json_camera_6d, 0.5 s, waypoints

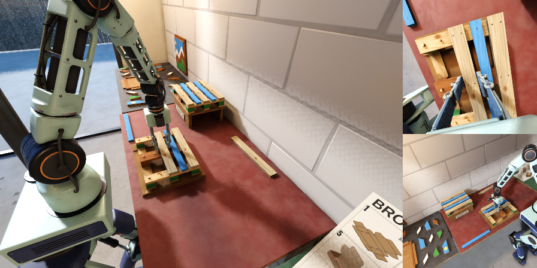R -176 48 875, 1 81 59, 92 -24 31, 39. Base. Camera 630, -1 -81 -59
{"arm": {"position": [-0.176, 0.048, 0.875], "rotation": [-0.393, -0.539, 0.745, 0.919, -0.241, 0.311], "gripper": 0.039}, "base": [0.000, 0.000, 0.000]}

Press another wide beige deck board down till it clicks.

{"arm": {"position": [-0.176, 0.038, 0.868], "rotation": [-0.393, -0.540, 0.745, 0.920, -0.241, 0.310], "gripper": 0.039}, "base": [0.000, 0.000, 0.000]}
